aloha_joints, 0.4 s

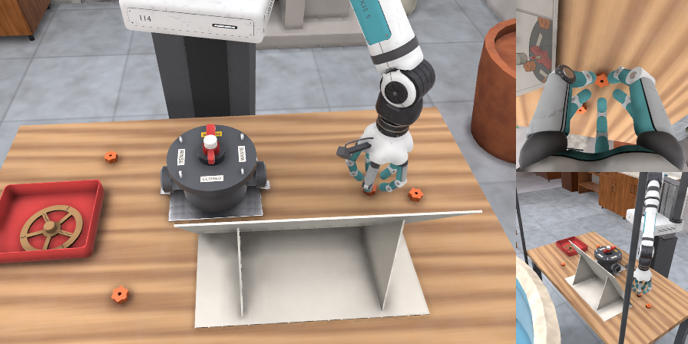R joints -58 50 89 0 40 -101, 374 498 50, 0 0 -100, -93 36 0, 39, tips 0 -28 146, 26 -8 146, 16 22 146, -16 22 146, -25 -8 146. Torso joints 726. Camera 969 345 724, -64 -11 -76, -17 99 1
[-1.007, 0.881, 1.562, 0.000, 0.699, -1.765, 0.24, 0.000, -0.028, 0.146, 0.026, -0.008, 0.146, 0.016, 0.022, 0.146, -0.016, 0.022, 0.146, -0.025, -0.008, 0.146, 0.726]

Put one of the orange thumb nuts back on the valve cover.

[-1.006, 0.941, 1.543, 0.000, 0.655, -1.766, 0.18, 0.000, -0.027, 0.147, 0.024, -0.008, 0.147, 0.014, 0.020, 0.147, -0.014, 0.020, 0.147, -0.024, -0.007, 0.147, 0.726]
